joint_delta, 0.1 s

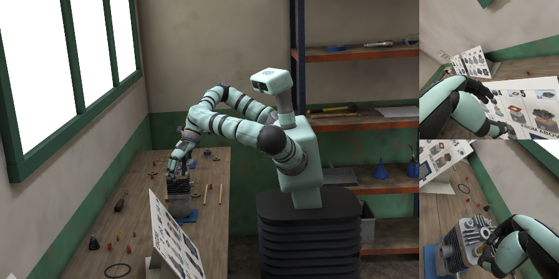R joints 121 57 -92 113 -109 57 -141, 477 -9 236, -1 6 -100, 80 59 3, 0, tips 15 31 90, 15 48 91, 6 36 63. L joints 151 96 -120 116 -141 121 -123, 447 401 331, 9 2 -100, -49 -87 -6, 44, tips 13 -10 105, 18 -67 105, 4 -68 105. Torso joints 227. Base. Camera 225 1893 886, 7 -96 -28, -100 -5 -7

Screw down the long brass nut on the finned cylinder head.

R492497495501491495507501t500500501i500500501m500500500 L498497500497502497501501t500500500i500500500m500500500 B500500500
